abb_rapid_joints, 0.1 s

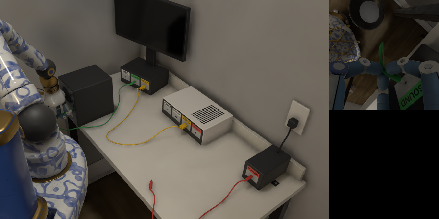R joints -55 47 -44 124 64 30 4, 439 100 35, 9 -4 -99, 75 -66 10, 7, tips 0 -12 133, 11 5 133, -11 4 133. Torso joints 528. Base. Camera -695 -415 1000, 79 5 -61, 10 -99 4
MoveAbsJ [-54.8,46.9,-44.2,123.9,63.7,29.7,4.2], vmax, fine, tool0;
g_MoveTo 7.5;
Set_thumb [0.0,-12.0,132.6];
Set_index [10.7,5.2,133.0];
Set_middle [-10.7,3.7,133.0];
Set_torso [527.8];
Set_base [0.0,0.0,0.0];

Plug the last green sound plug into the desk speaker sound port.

MoveAbsJ [-54.3,47.0,-44.1,123.5,63.6,29.8,4.0], vmax, fine, tool0;
g_MoveTo 0.0;
Set_thumb [0.0,-7.5,129.7];
Set_index [4.1,2.1,128.4];
Set_middle [-3.1,1.5,128.4];
Set_base [0.1,0.0,0.0];
